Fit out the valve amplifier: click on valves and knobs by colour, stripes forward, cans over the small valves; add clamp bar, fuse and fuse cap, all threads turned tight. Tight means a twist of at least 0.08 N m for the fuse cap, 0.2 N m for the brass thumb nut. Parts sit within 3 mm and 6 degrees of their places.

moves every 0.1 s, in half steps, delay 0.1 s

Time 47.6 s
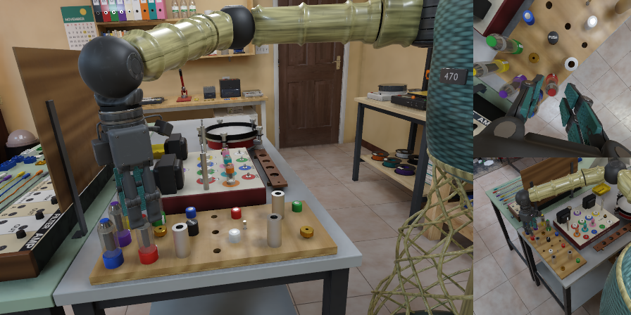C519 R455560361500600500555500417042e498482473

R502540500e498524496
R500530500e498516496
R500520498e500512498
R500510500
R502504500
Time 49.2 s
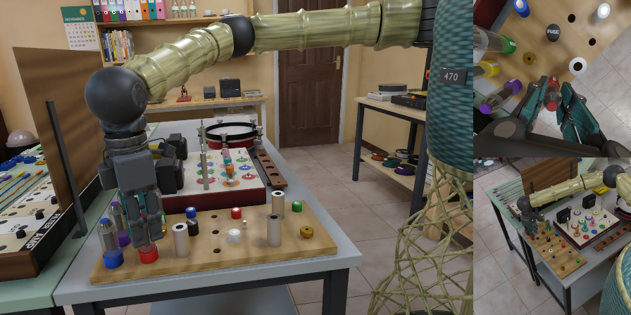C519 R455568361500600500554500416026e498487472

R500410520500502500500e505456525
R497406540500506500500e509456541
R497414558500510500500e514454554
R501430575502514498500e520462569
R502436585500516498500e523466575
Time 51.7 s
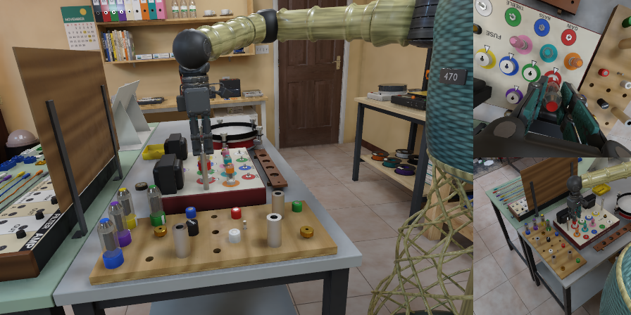C519 R475553428500600500515500401026e527478536

R500500500
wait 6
R502504498
R502510498
R502512500
R500510500
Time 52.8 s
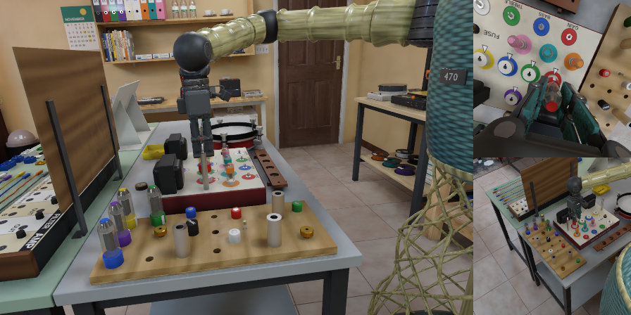C519 R475554428500600500515500401026e527478536

R500514498
R500522500
R500524500
R500526500e500518502
R500530500
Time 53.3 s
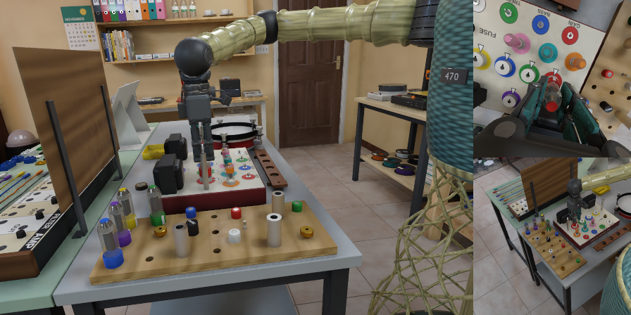C519 R475557428500600500515500401026e526479535

R500526500
R500528500
hold
hold
R500516500
R500506500
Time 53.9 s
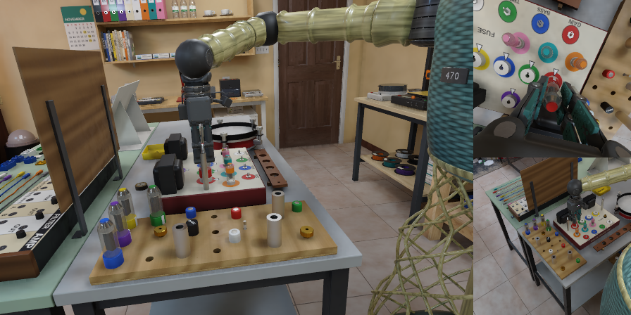C519 R475558428499600500515500401026e526480535

R500502500
R500498500
hold
R500496500
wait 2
R500498500502500500511
hold
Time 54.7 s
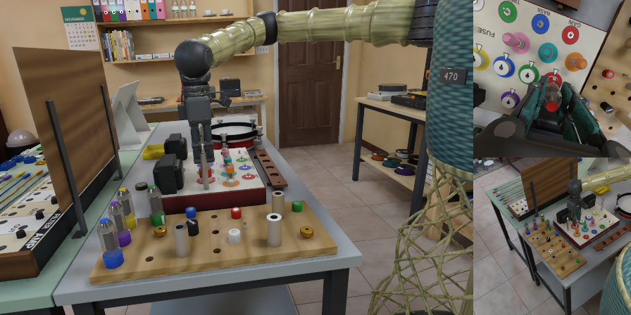C519 R475558428500600499515499401026e526480536

R502500498
R502502498
hold
hold
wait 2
R500480498
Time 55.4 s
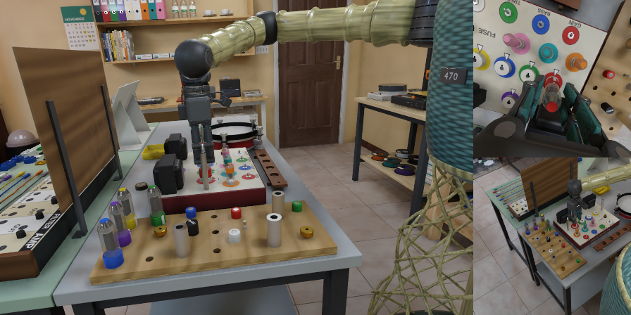C519 R475558428500600500515500401037e526479535

R500458498e505490507
R498432498
R495422491
R483430472500494500500e486470478
R470450450500488500503e469482456
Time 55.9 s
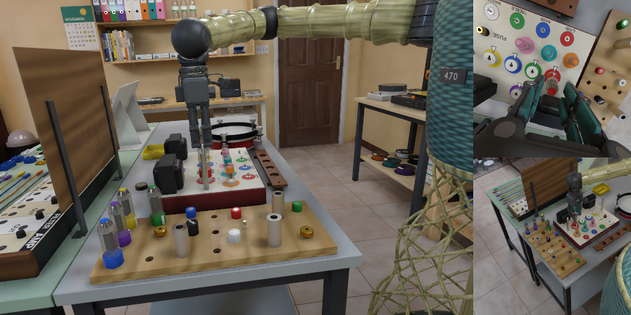C519 R474545428500600500515500401037e527474535

R456478432500486500503e453492434
R445500417500482500500e445498419
R444514413500480500500e444506411
R444518413500480500500e450510414
R445524417500482502500e455514416
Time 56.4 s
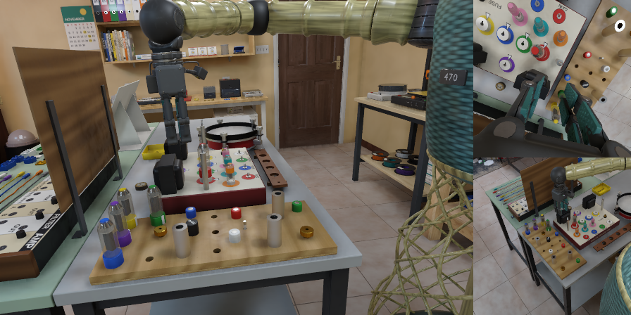C519 R462540409501600500529500404040e515472517

R450532426500484502500e461520421
R466546448500488502500
R481554470498494502500
R493548489498498502500
R498536498e496522496
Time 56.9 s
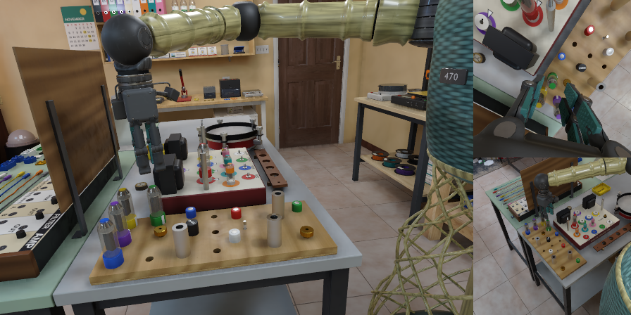C519 R451549392501600500541500409040e506477499

R500524500
R500512500
R502504500
R502502500
R500502500
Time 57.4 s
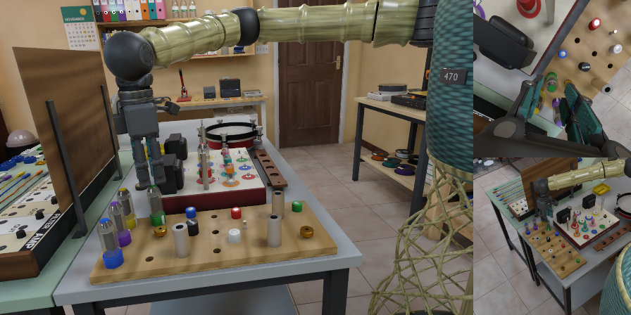C519 R451555392500600500541500409040e505480499

hold
hold
hold
R500514500
R500530500
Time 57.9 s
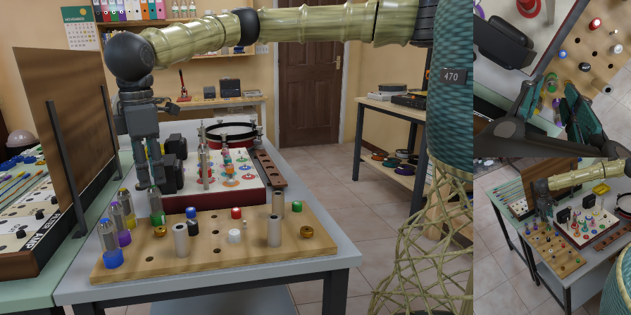C519 R451555392500600500541500409040e505480499

R500544500e498524498
R500546500e498528498
R500542500e497522494
R500530500e497516494
R502518498
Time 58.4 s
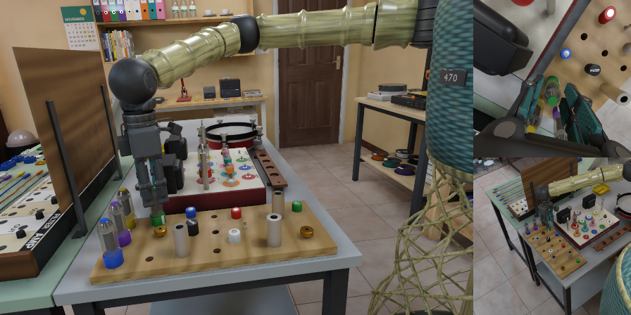C519 R451567392500600500541500409040e505485498

R502510500500498500500
R500504500
R500502500
hold
R500500500500500500478
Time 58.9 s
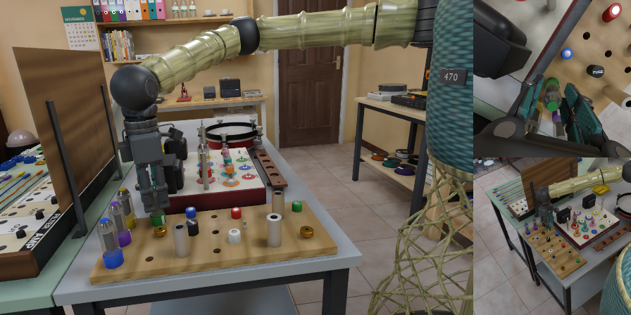C519 R451569392500600500542500409040e505487497

hold
hold
hold
hold
hold
R500480498500500500490
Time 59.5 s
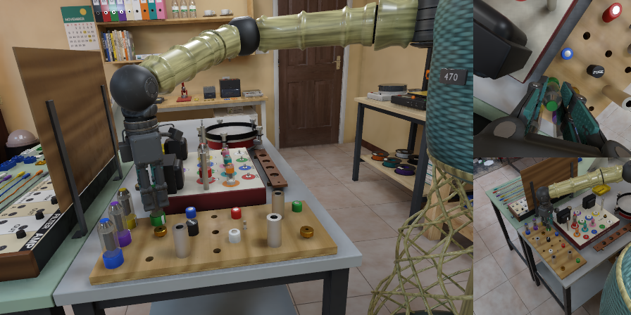C519 R451569392500600500542500409026e505487497

R500458500e502482504
R502430502e505470511
R505414507500498500500e507458513
R508402515500494500500e512450522
R513402526500488500500e515452528
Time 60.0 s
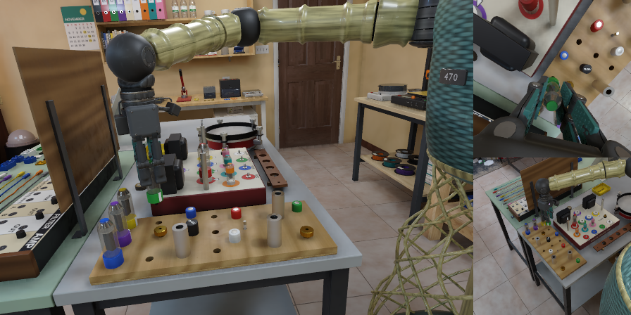C519 R451553393500600500543500410026e506480500

R517408540500482500500e521460541
R524418553500478498500e530466556
R528432568500474498500e536472567
R533442578500470498500e540476569
R537458583500466498500e545488576
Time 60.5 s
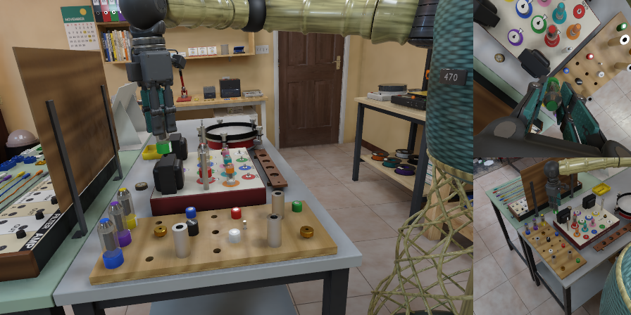C519 R458531408500600499560500420026e513469513

R538472585500466498500e549500578
R538488587502466498500e551504577
R538500587502464498500e554510575
R539522583500466498500e554518571
R534546574500470500500e551524562
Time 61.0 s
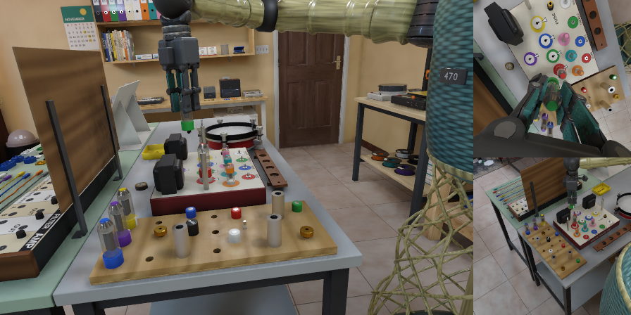C519 R468526431500600500583500444026e526469534

R525570557500476500500e539534547
R518582538500484498500e525538531
R508578519e512532518
R503568506502498500500e500526502
R504550502e500520502
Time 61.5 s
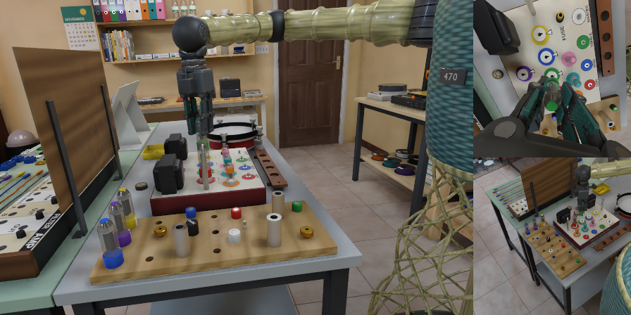C519 R472545443501600500591499457026e535477545

R502532500
R500516498
R500510498
R500504498
R500502498
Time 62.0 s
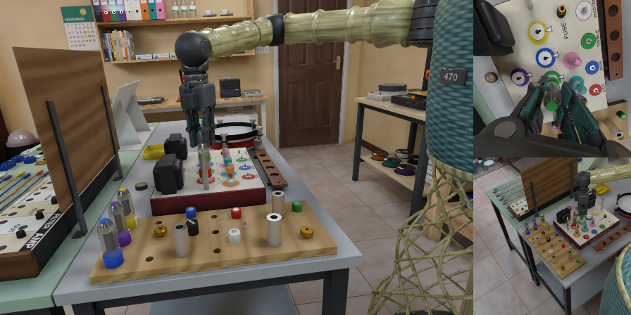C519 R473552443500600500591500457026e535481545

hold
R502500500
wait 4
R500500498
hold
hold
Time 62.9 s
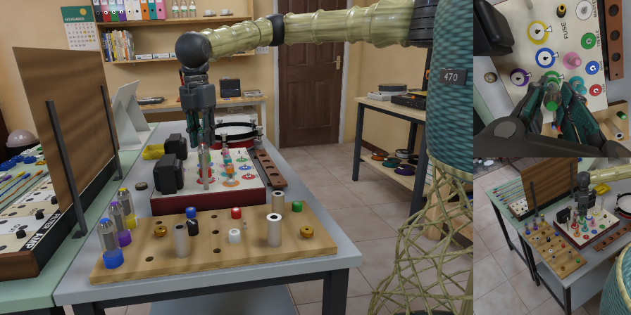C519 R473553443500600500591500458026e535481545

hold
R500504500500498500500
R498510500
R498512500
R500510500
R500514498
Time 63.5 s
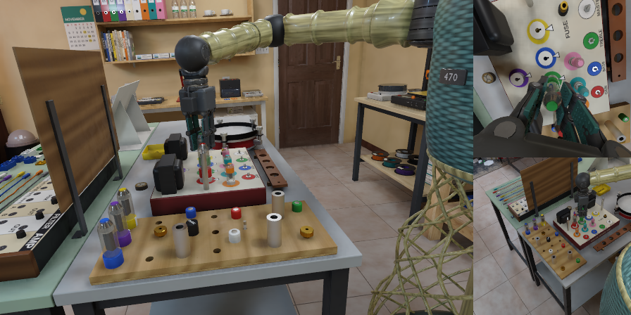C519 R472555443500600500591500458026e535481545

R500520498
R500524500
R500526500e500514500
R500530500e500518502
R500526500
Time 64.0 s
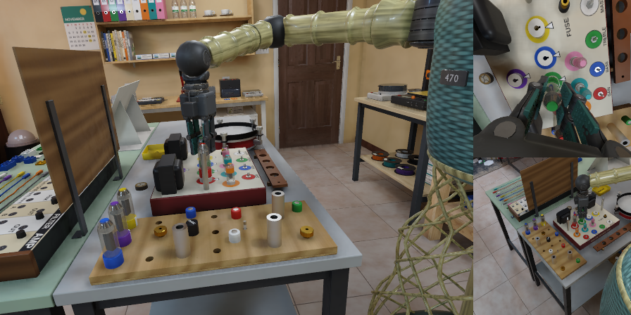C519 R472558443500600500591500458026e534482545

R500528500
hold
hold
hold
R500516500
R500506500
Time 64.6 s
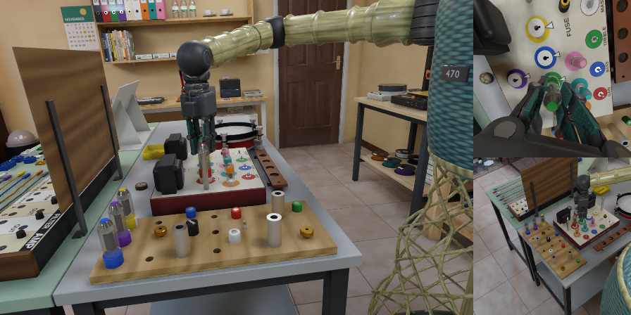C519 R473558443499600500591501458026e535483545

R500502500
R500498500
R500496500
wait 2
R500498500500500500511
hold
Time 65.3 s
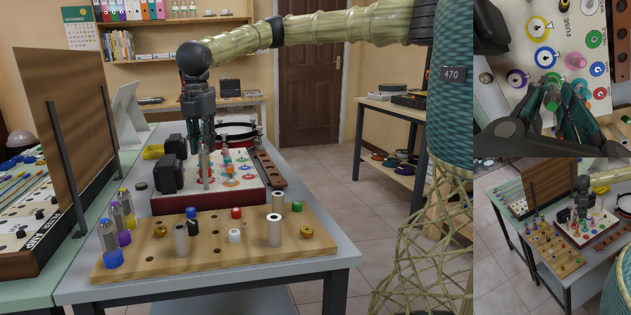C519 R472558443500600500591500458026e535482545

R500500500
hold
hold
hold
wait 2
R502480498
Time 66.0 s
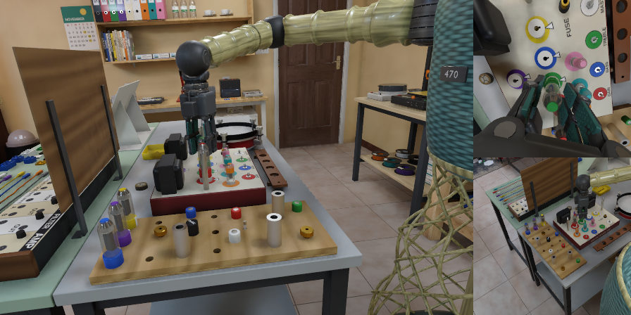C519 R472558443500600500591500458037e535482545

R502458498e502486500
R500438496e502480500
R497430492e497476494
R483438474e480476478
R467458454500502500500e464482462
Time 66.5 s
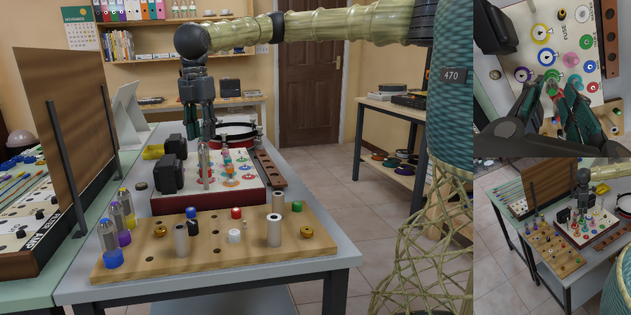C519 R472546443500600500591500458037e535478545

R453482434e447486439
R445498419500500500503e438498426
R442504415500500500500e437500418
R441506417500502500503e441504417
R441506417e446504415
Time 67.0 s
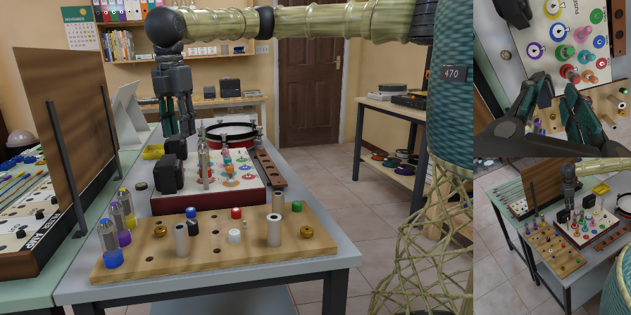C519 R460541425501600500591499458040e521475528

R442506415e450502414
R442506415e454502412
R442506415e456506408
R445514421500502502500e462508411
R450524430e469514420
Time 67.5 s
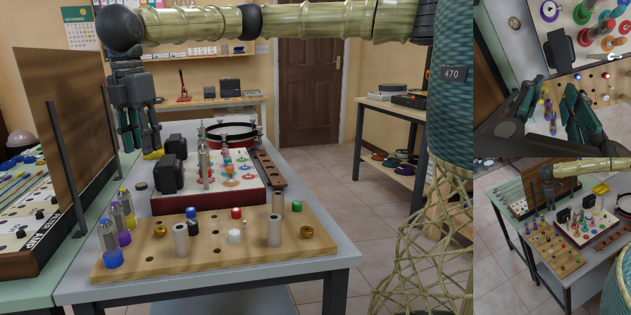C519 R444542402501600500590499457040e507476504

R465536452e480520445
R481548474e489526471
R493546489e495524487
R498534498e500516500
R500520500e498510504
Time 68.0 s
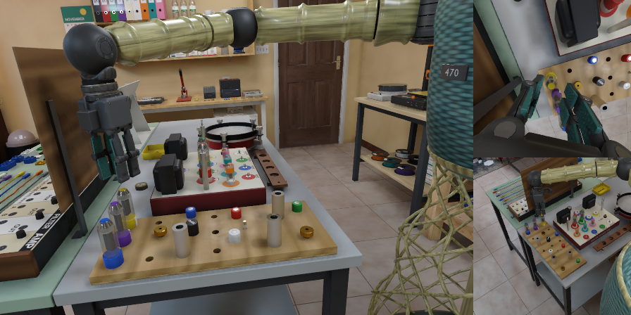C519 R436552390501600500590499456040e502482490

R500508500500500502500e498504504
R502506500
R500502500
R500502500
hold
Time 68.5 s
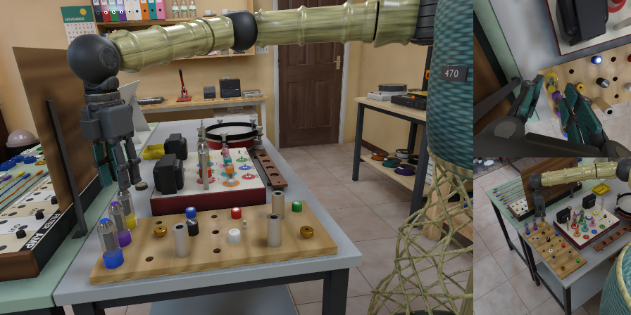C519 R436555390500600500590500456040e502483490

hold
hold
R500514500
R500530500
R502542500
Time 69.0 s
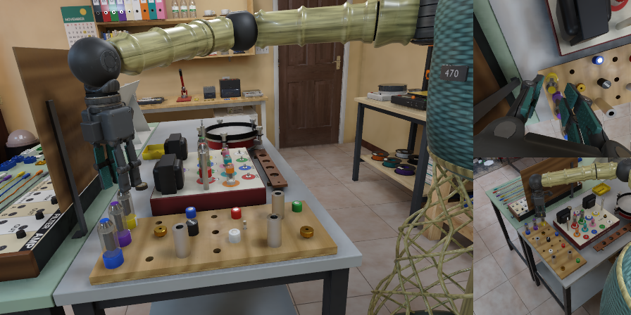C519 R436558390500600500590500456040e502484490

R500546500
R500540500e498526496
R502530498e498524496
R502520498e498514496
R500510500e500506500
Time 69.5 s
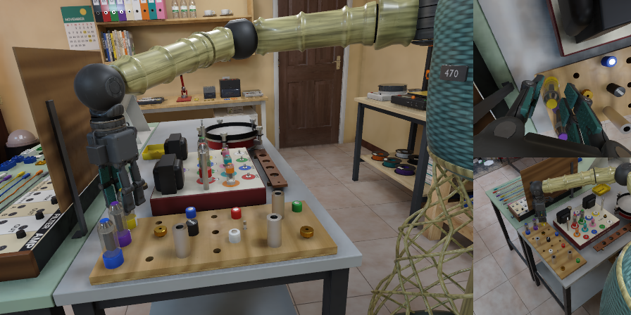C519 R436568390500600500590500456040e502489489

R502506500
hold
hold
R500500498500500500477
hold
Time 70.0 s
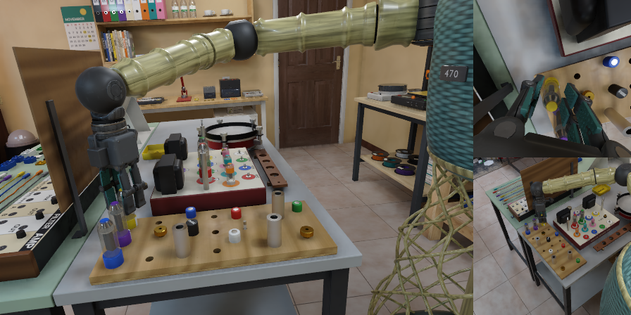C519 R436569390500600500590500456040e502490489

hold
hold
hold
hold
R500478500
R502454502
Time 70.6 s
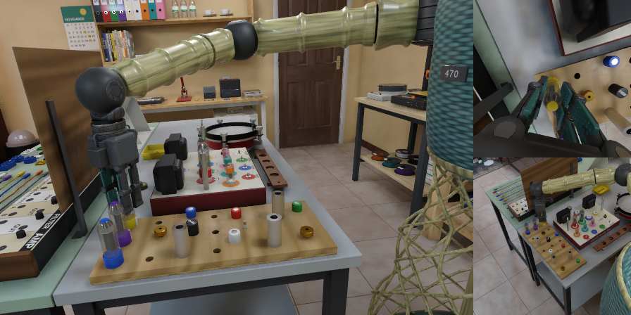C519 R436569390500600500590500456026e502490489

R503426506e504466515
R507410513e506460519
R511404529500498500500e510454531
R519408547500494498500e518456548
R527422566500492498500e527464566
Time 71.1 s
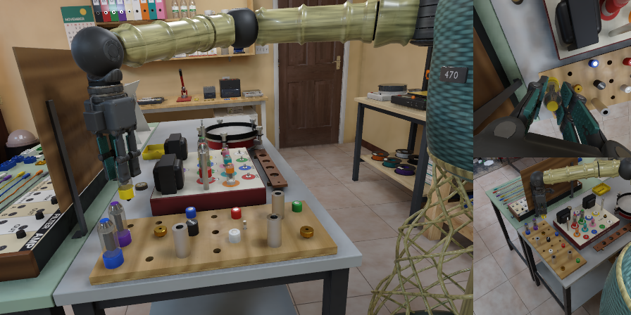C519 R437550394499600500590501457026e504480494

R533440580500492500500e535474581
R538458591500492498500e540480585
R539472597500492498500e546484588
R541484599500492498500e550494588
R543494600500490498500e554500587
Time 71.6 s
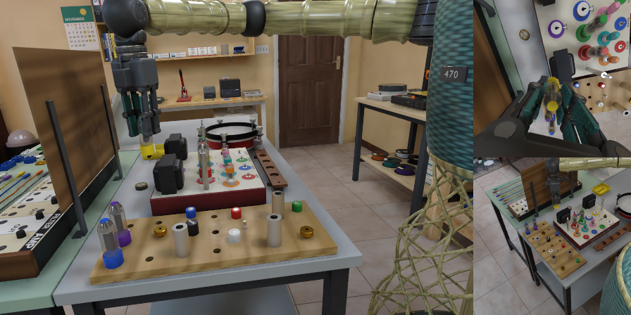C519 R446534416499600500593501464026e514473516

R543500600500490498500e558504585
R542504602502490498500e561512584
R542506602502490498500
R542510602500492498500
R543510600500492498500e570514573
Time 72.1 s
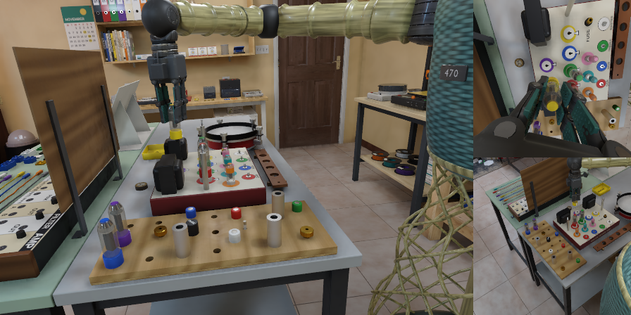C519 R457534443500600500596500472026e530474539

R541510597500490500500e571516567
R538524591500490500500e569516561
R535538581500492498500e561518549
R524552555e544520535
R513560528502498500500e518522514
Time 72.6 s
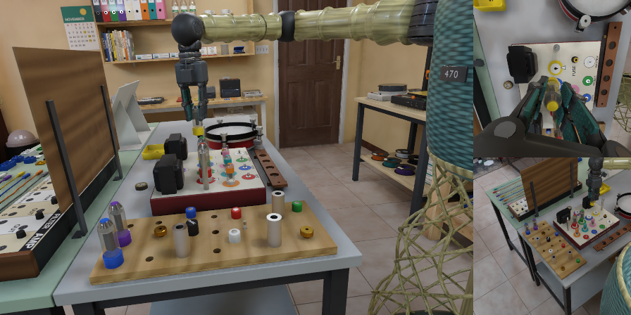C519 R467540469500600499598500481026e549478557

R505552509
R502534502
R500518500
R500510498
hold
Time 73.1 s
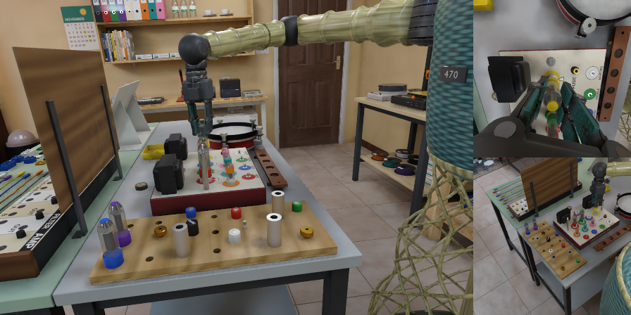C519 R469552473500600500598500481026e552482560

R500502498
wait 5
R502498498
hold
hold
hold
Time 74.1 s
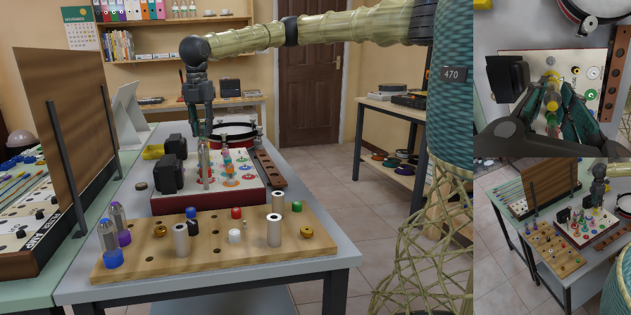C519 R469553473500600500598500481026e552482559

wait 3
R500504498
R500510498
R500512500
R500510500
R500514498
R500520498
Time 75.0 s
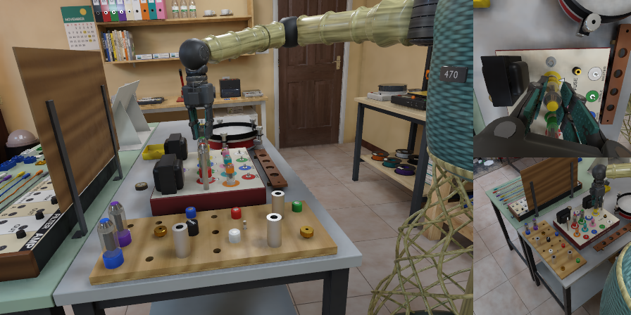C519 R469555473500600500598500481026e552483559

R500524498
R502526500
R502530500
R502526500
hold
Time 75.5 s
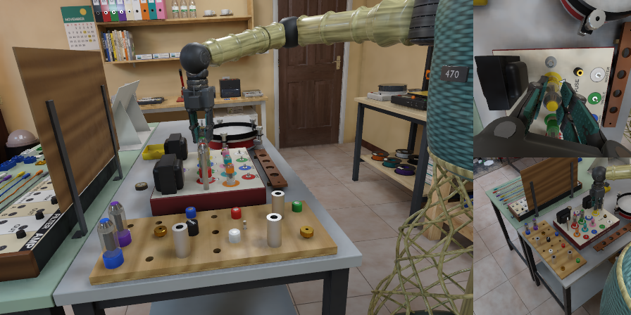C519 R469558473499600500598501481026e551483559

hold
R502516500e500510500
R502506500e500510500
R502500498
R502496498
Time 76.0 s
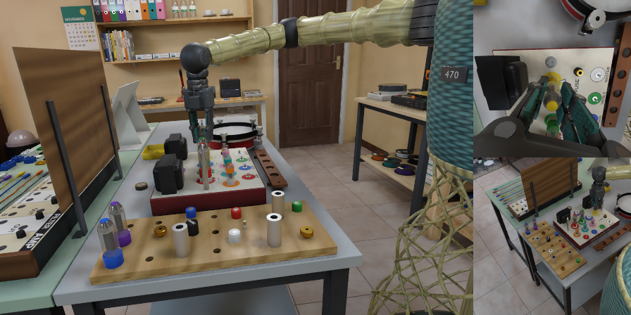C519 R469558473499600500598501481026e551484559

hold
hold
R500496498500500498511
R500498498
hold
hold
